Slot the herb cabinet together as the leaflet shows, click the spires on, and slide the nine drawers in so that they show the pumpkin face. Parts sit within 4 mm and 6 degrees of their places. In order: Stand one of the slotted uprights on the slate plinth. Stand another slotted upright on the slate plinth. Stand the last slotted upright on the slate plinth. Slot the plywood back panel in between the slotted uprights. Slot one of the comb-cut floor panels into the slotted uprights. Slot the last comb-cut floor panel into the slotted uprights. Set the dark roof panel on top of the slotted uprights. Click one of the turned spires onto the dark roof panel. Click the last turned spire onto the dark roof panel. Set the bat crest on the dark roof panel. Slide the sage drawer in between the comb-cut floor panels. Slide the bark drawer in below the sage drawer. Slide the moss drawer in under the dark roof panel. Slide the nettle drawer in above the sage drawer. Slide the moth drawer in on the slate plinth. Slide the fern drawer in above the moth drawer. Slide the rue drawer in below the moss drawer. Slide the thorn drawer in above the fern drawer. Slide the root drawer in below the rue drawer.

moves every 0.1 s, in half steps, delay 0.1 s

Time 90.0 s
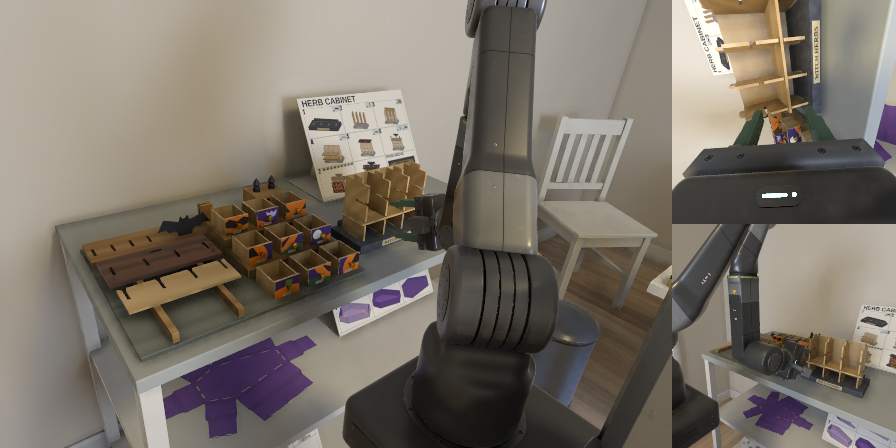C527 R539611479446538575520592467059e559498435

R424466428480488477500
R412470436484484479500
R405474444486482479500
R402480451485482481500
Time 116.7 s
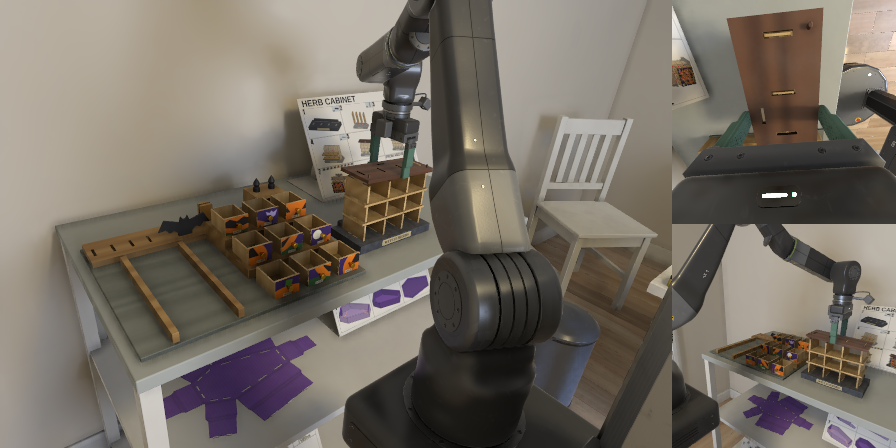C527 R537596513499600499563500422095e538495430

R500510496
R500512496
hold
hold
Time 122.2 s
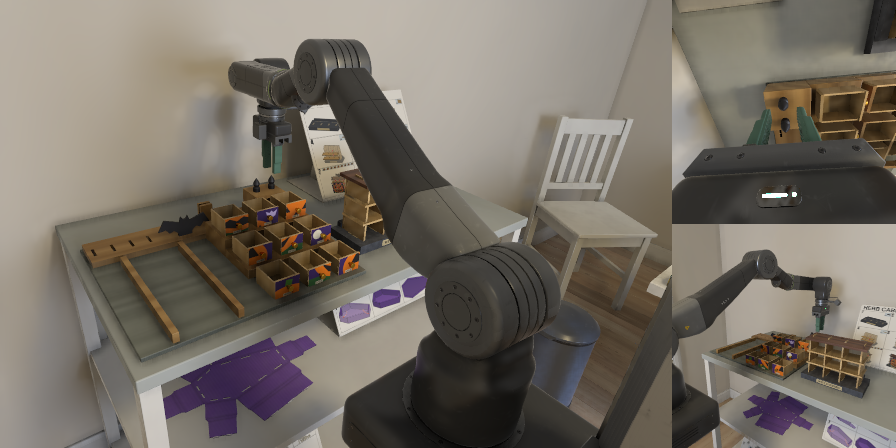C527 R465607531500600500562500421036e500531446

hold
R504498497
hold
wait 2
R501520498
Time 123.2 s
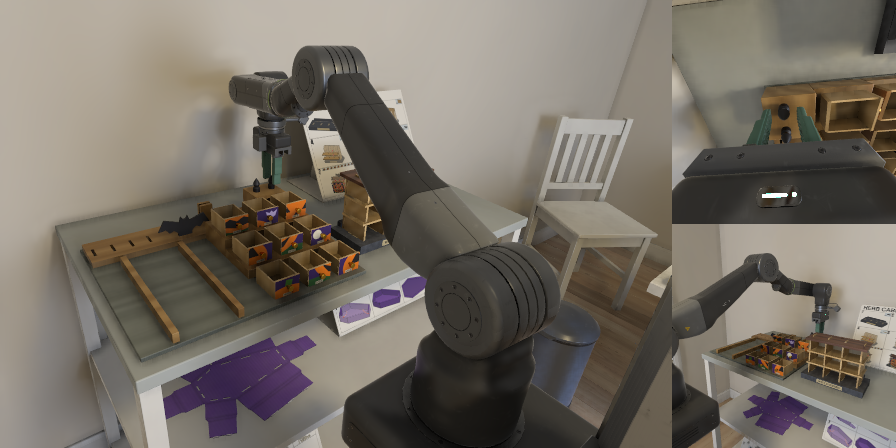C527 R465614531500600500562500421036e499533448

R501512498
hold
hold
R501498498499500502464
hold
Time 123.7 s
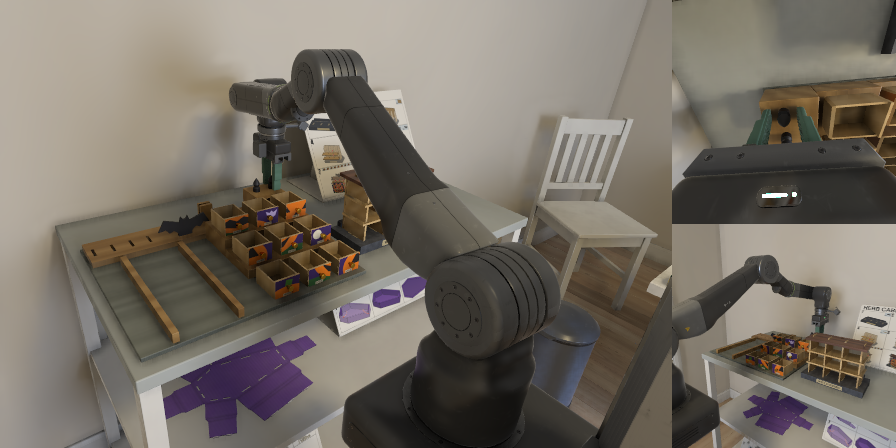C527 R465618531500600500562500421036e499535448

hold
hold
hold
hold
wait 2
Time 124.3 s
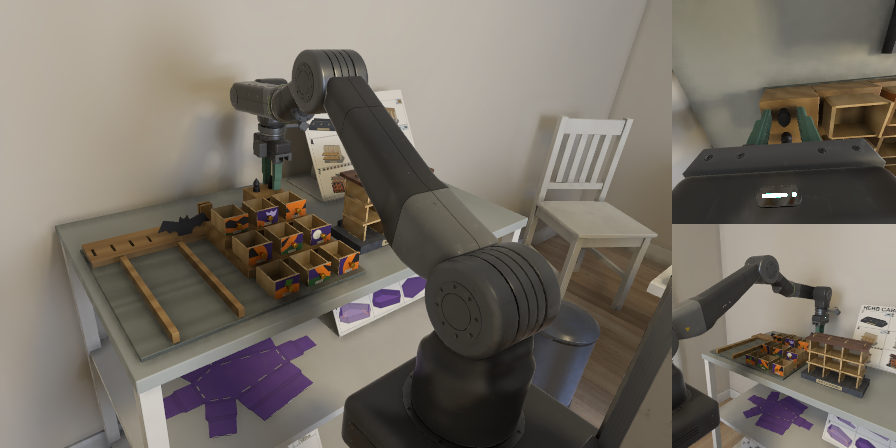C527 R465618531500600499562500421036e499535448

hold
hold
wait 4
R502472496
R503446495
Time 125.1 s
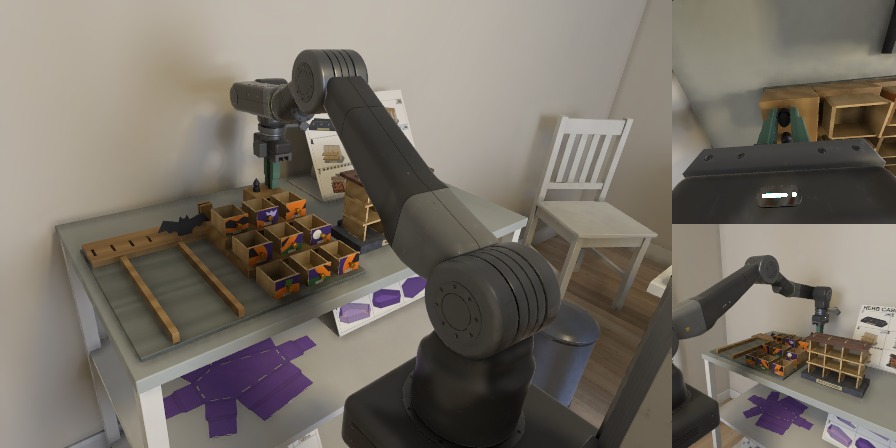C527 R465618531500600499562500421016e499535448

R512432490
R525436481
R546444467
R562452453
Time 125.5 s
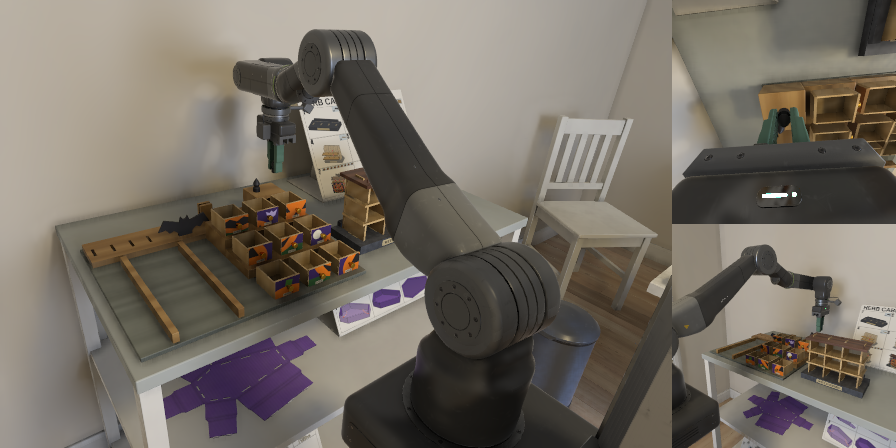C527 R468605529499600500562500421016e502527445

R575456444
R580456439
R582456438
R585456442
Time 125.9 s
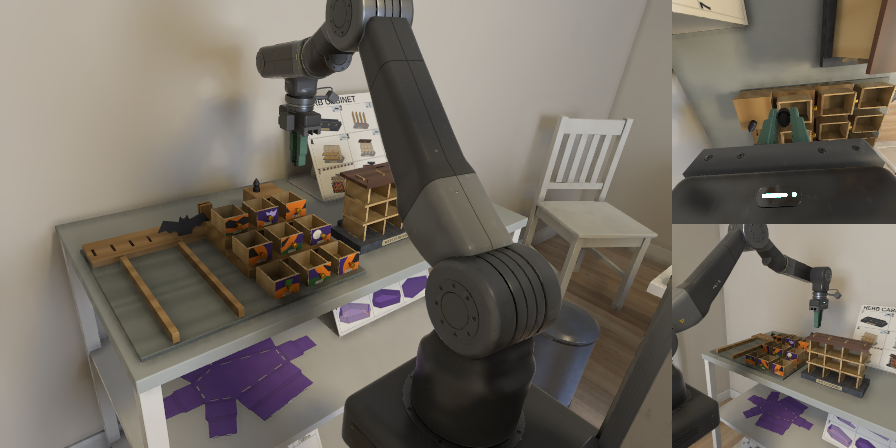C527 R484596517499600500562500421016e512508435

R589460451498498499500
R598468464
R603480487
R606488506
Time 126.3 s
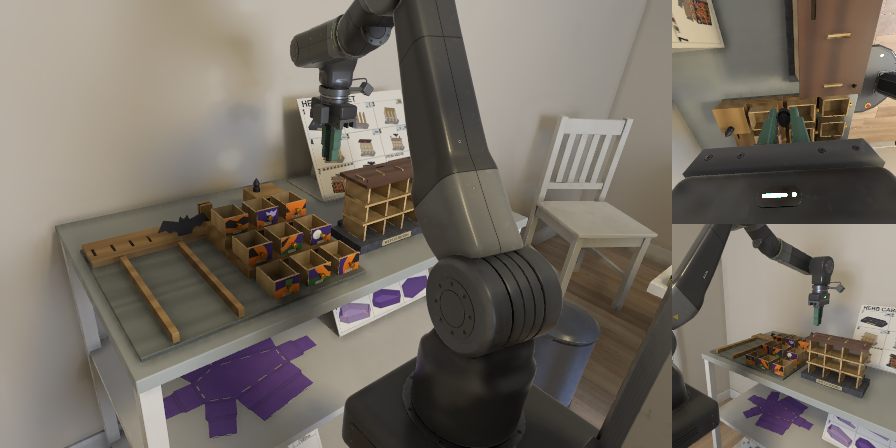C527 R504588508499600499562500422016e523495425

R609496519
R609498523
R607500527
R606498526
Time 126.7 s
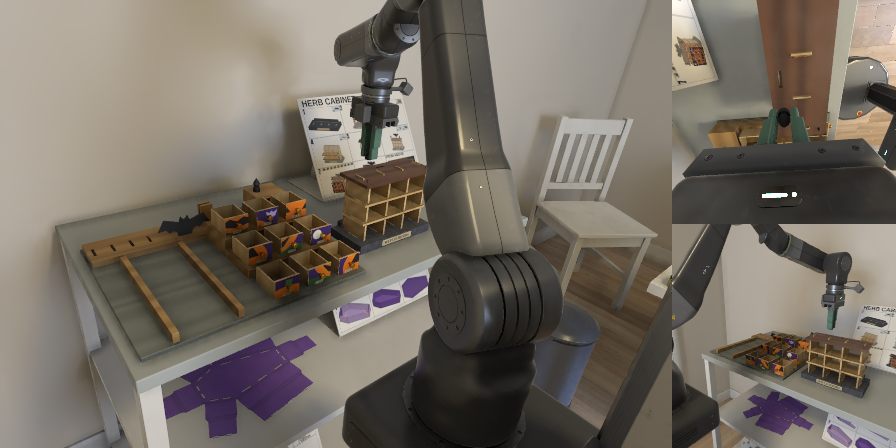C527 R527588512499600499562500422016e533493427

R606500526
R604498525
R595500521
R580498518
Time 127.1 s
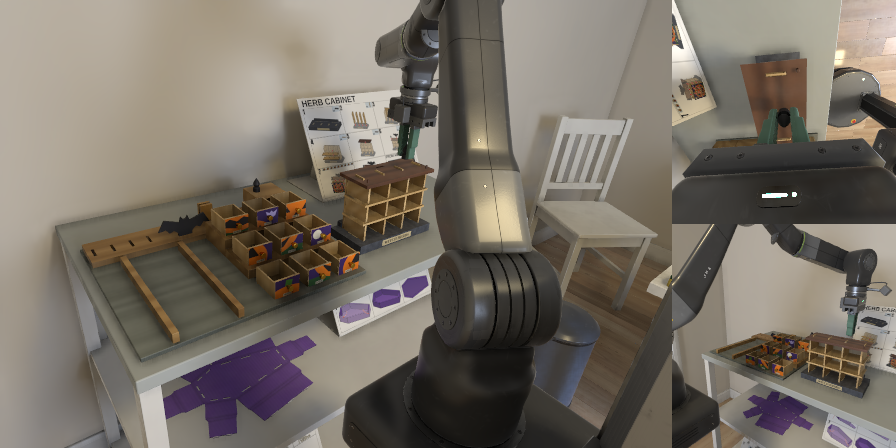C527 R550588519499600499562500422016e543496432

R556500513
R537502507
R521510502
R511514501
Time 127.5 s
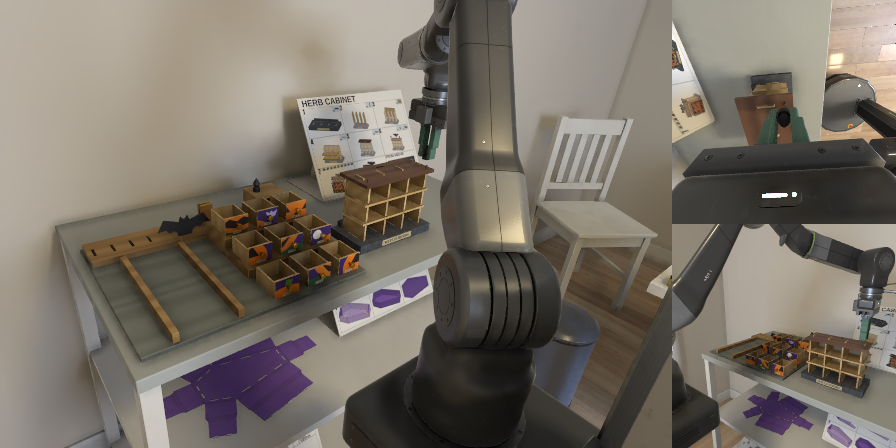C527 R561589521499600499562499422016e548498435

R503510499
hold
hold
hold
hold
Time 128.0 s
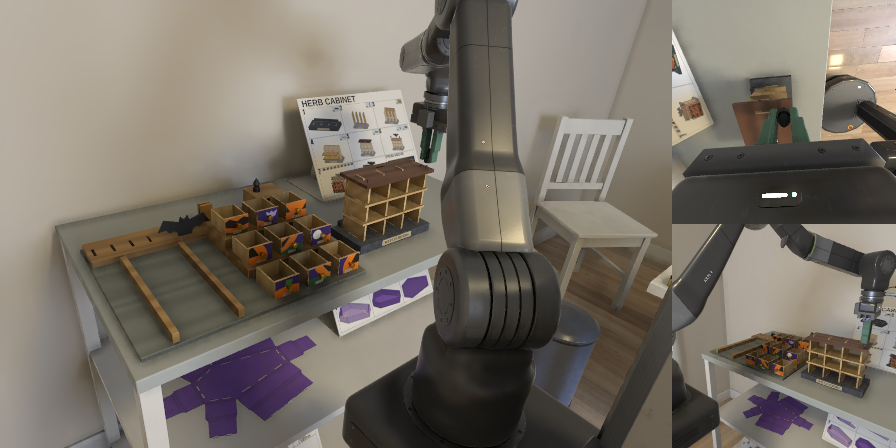C527 R562591522500600499562499422016e549499436

hold
R497500496
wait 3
R502504496502500501500
R502510496
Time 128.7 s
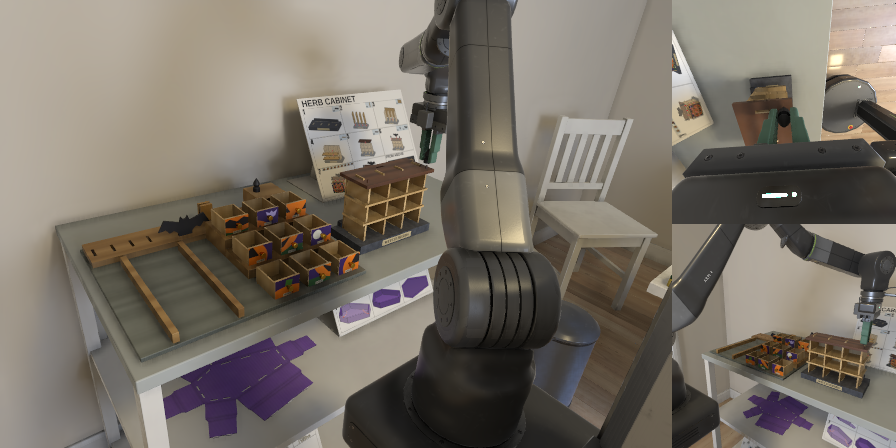C527 R562591522500600499562499422016e549499436

R501512498
R500512500
R499514497
R500514496
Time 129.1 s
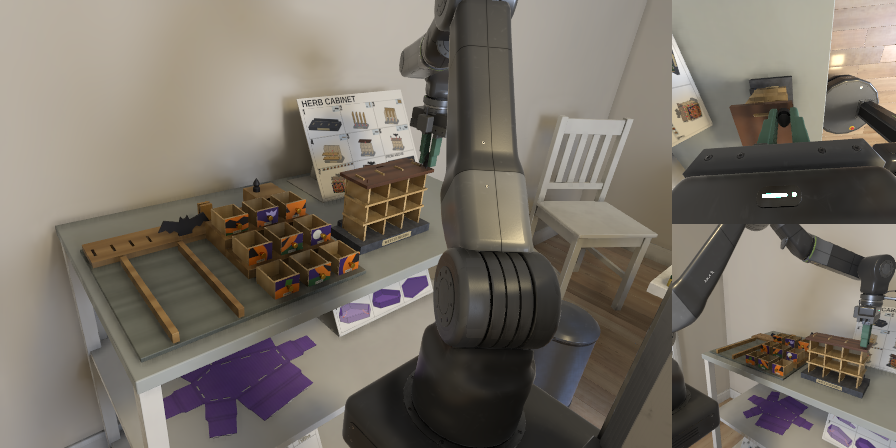C527 R562594522499600500562500422016e549499437

R499512497
R499518497
R499524497
R499526497
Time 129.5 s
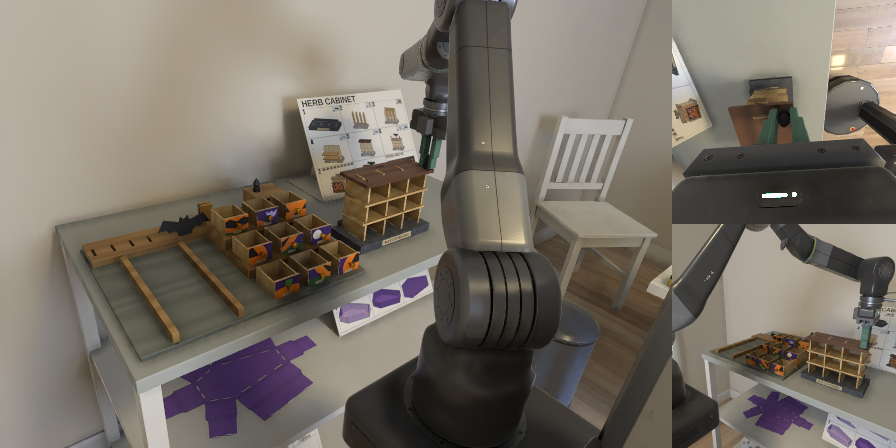C527 R562595522499600500562501422016e549500437

R499526497
hold
hold
R497514496
R497504496
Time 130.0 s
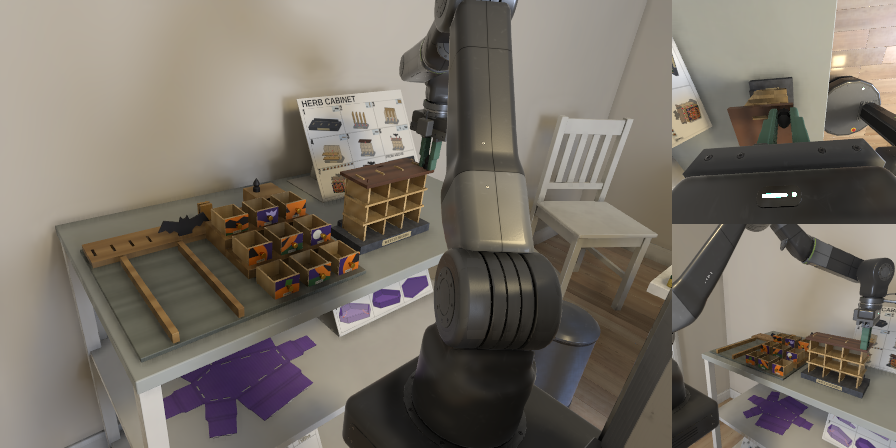C527 R562595522499600501562501422016e549500438

R499494497
R499488497
R500486496
hold
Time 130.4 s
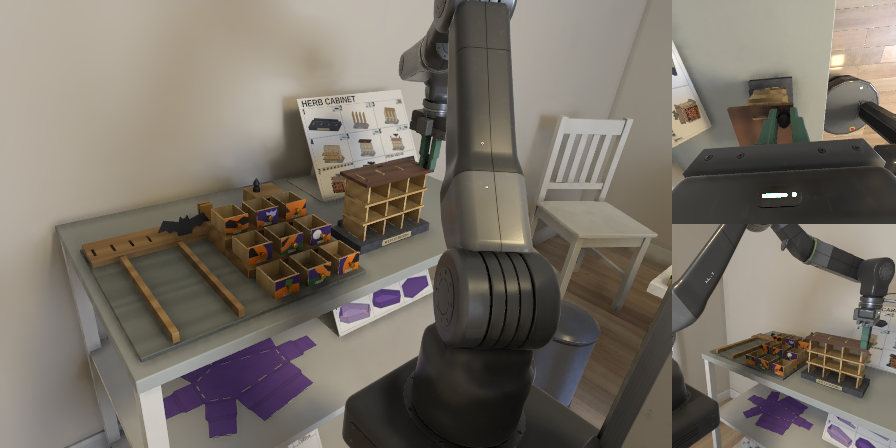C527 R562595522499600499562500422016e549500437

hold
hold
R499502497
R499504497500500500517
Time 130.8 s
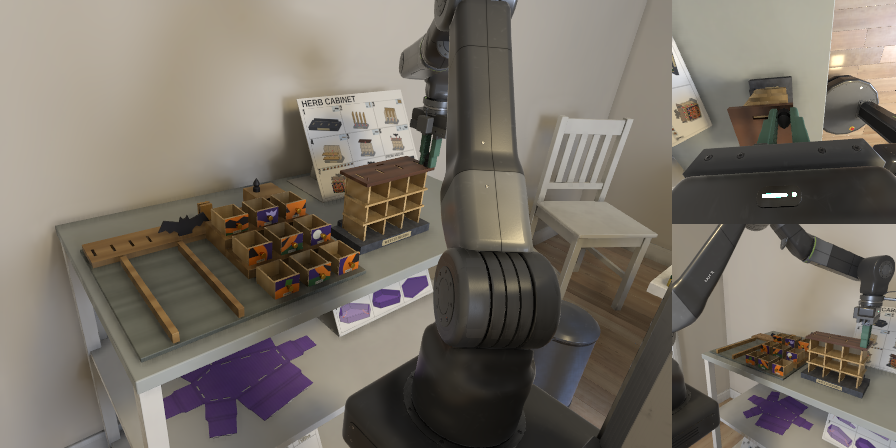C527 R562594522499600500562500422016e549499437

R499504497
hold
hold
hold
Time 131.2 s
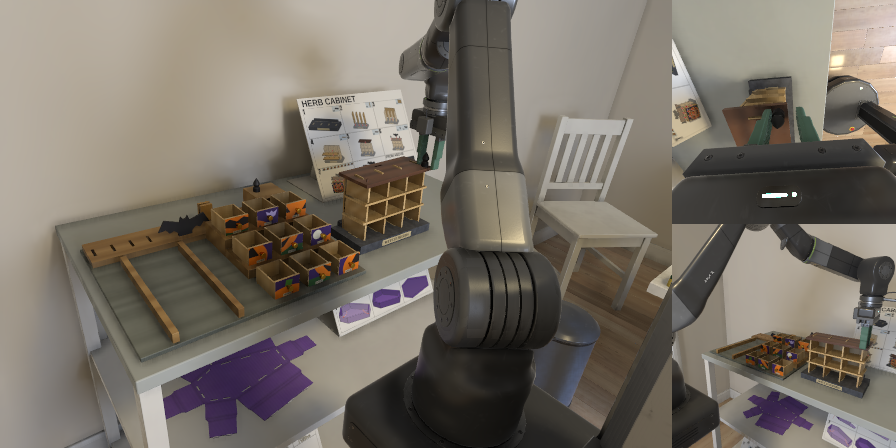C527 R562594521500600500562500422033e549499437

hold
R499474497
R498450499
R496440498
R491450496500500500503
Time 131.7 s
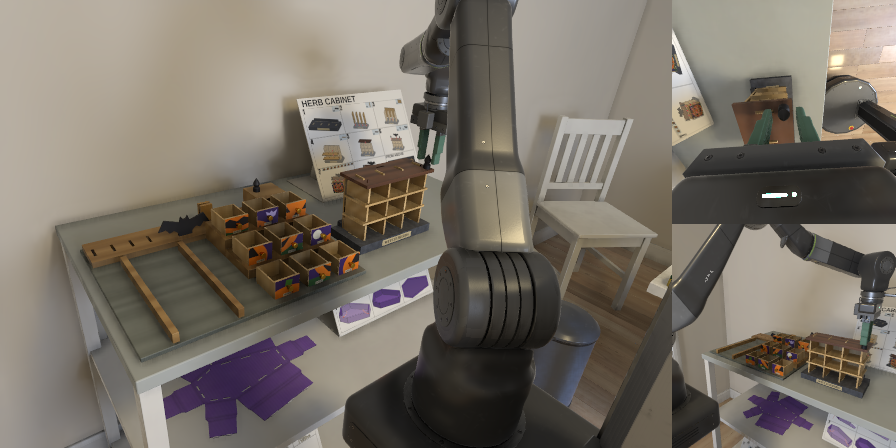C527 R562589522499600500562500422033e549498436

R477466497500500500503
R459486497500500500503
R437498500
R420504500
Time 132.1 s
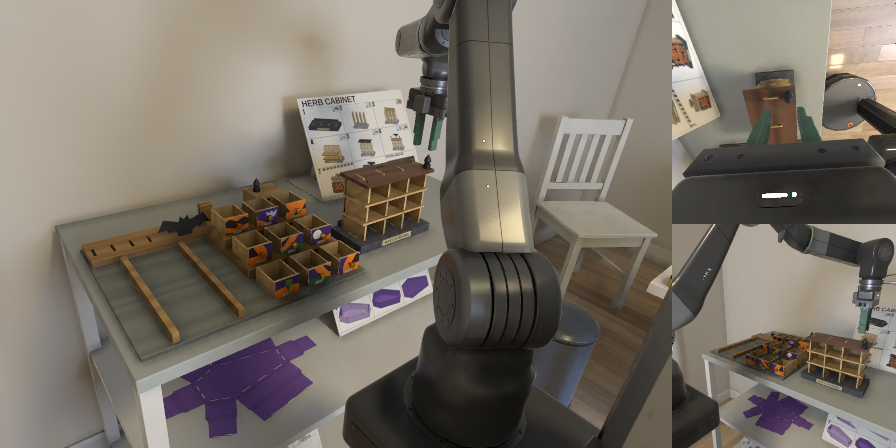C527 R557582522499600500562500422036e547497434

R403508498
R394510498
R388510500
R388508500
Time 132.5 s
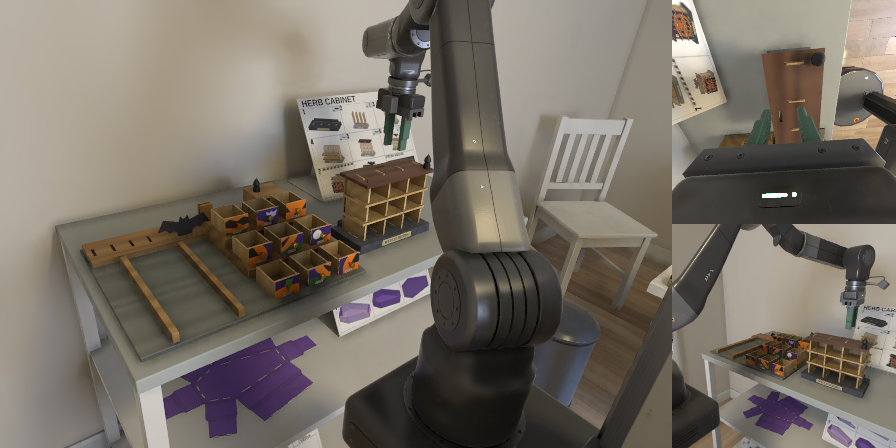C527 R537584522500600500562500422036e538498434

R388508500
R390510501
R388510500502500501500
R388508500
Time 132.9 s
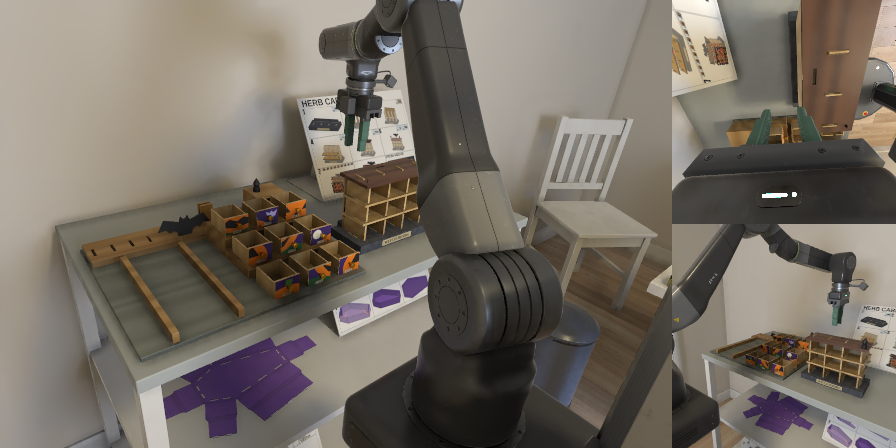C527 R513586523500600499562500422036e527501435

R389508498
R391510499
R390510501
R390510501
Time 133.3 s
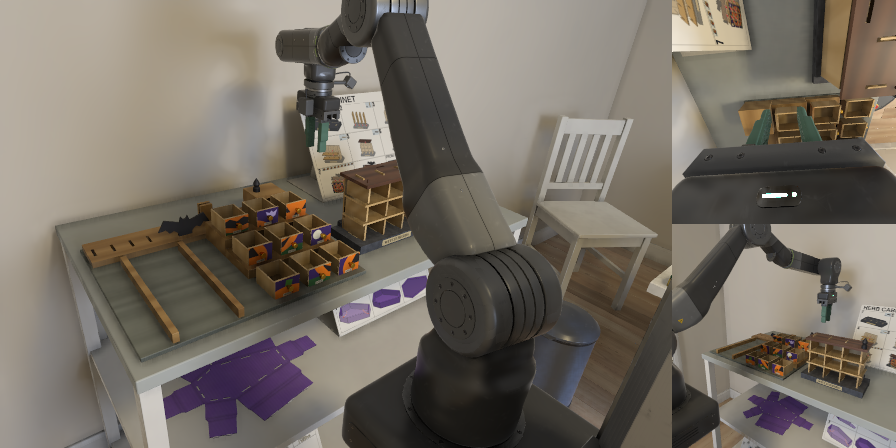C527 R490589523500600500562500422036e515508437

R390512501500502500500
R393518500
R409542499
R431564499
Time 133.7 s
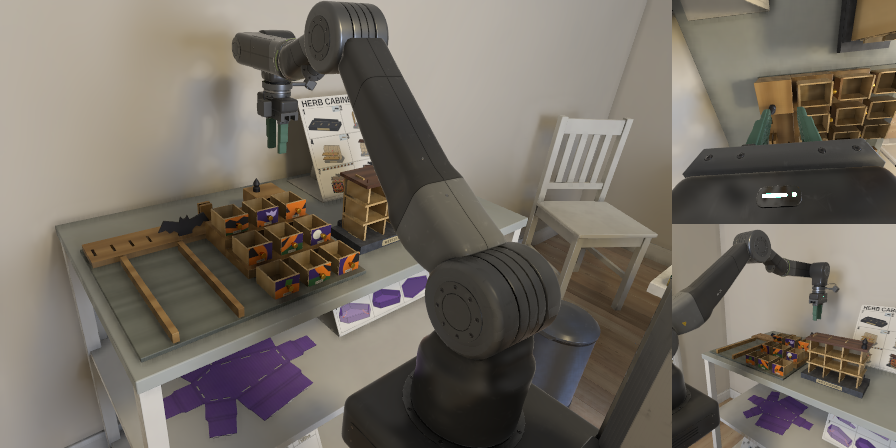C527 R466592524500600500562500421036e502519440

R462570499
R487558498
R501532498
hold
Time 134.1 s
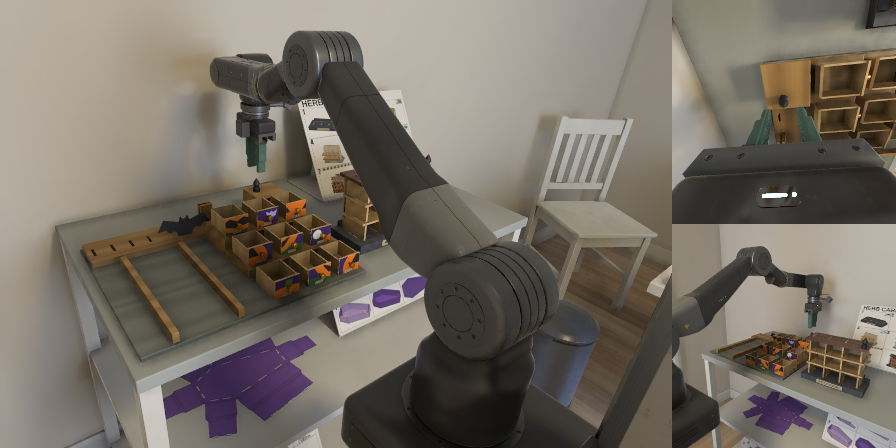C527 R456605524500600500562500421036e496528442

hold
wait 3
R503498499
hold
R503498499
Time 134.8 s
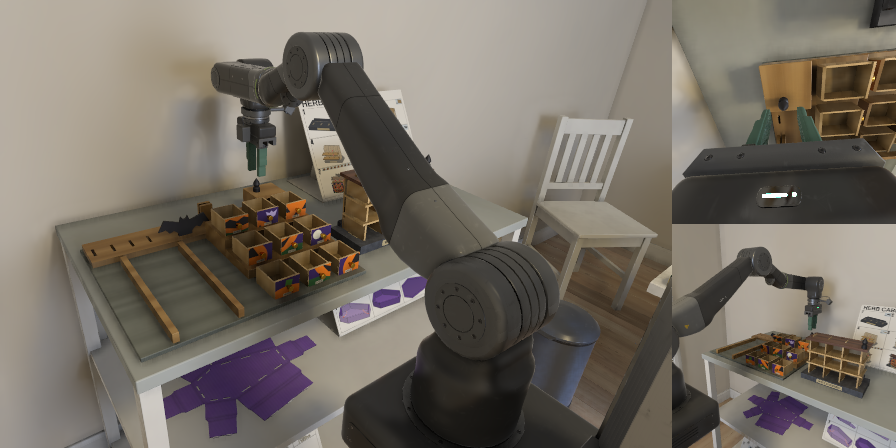C527 R456607524500600500562500421036e496528442

hold
hold
R501520498
R501542498
R501552498
